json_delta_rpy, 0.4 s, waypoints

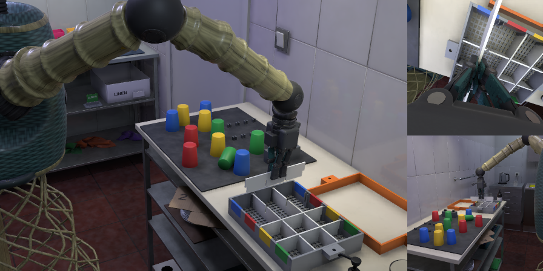R 762 -397 138, -4 0 -100, 28 -96 -1, 3. Base. Camera 227 -1513 841, 25 87 -44, 96 -27 1

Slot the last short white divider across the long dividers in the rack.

{"arm": {"position": {"x": -1.2, "y": -26.0, "z": -27.9}, "rotation": {"roll": -0.5, "pitch": 0.2, "yaw": -4.2}, "grip": 0.00}, "base": {"forward": 0.2, "left": 0.0, "turn_left": 0.0}}
